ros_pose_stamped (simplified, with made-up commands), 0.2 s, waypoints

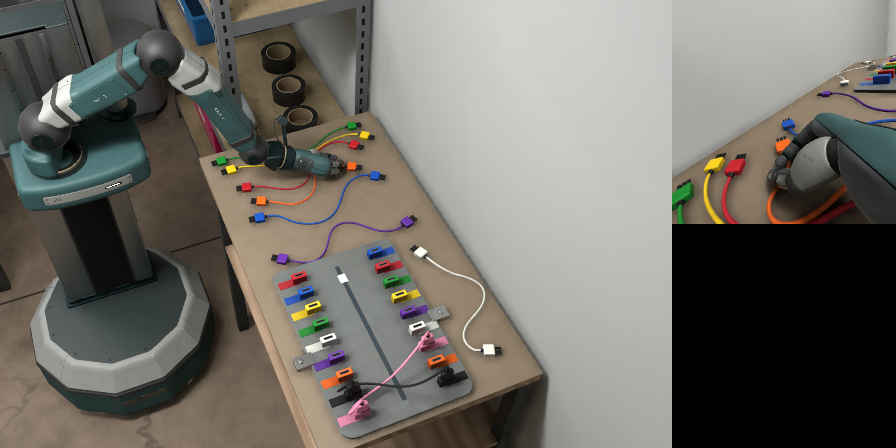R 199 664 11, -38 75 -54, 89 45 0, 0, tips 16 37 124, 16 58 125, 6 44 74. Base. Camera 1520 126 1434, -60 24 -76, 38 93 0
pose: {position: {x: 0.1990, y: 0.6645, z: 0.0113}, orientation: {x: -0.459, y: -0.749, z: -0.250, w: 0.407}}
gripper: {position: 0.0000}
thumb: {thumb_x: 0.0164, thumb_y: 0.0366, thumb_z: 0.1241}
index: {index_x: 0.0159, index_y: 0.0575, index_z: 0.1250}
middle: {middle_x: 0.0064, middle_y: 0.0437, middle_z: 0.0742}
base: {forward: 0.0000, left: 0.0000, turn_left: 0.000}

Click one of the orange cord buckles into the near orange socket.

pose: {position: {x: 0.2177, y: 0.6461, z: 0.0101}, orientation: {x: -0.470, y: -0.742, z: -0.257, w: 0.403}}
gripper: {position: 0.0002}
thumb: {thumb_x: 0.0159, thumb_y: 0.0446, thumb_z: 0.1217}
index: {index_x: 0.0174, index_y: 0.0505, index_z: 0.1225}
middle: {middle_x: 0.0064, middle_y: 0.0437, middle_z: 0.0717}
base: {forward: 0.0002, left: 0.0000, turn_left: 0.000}
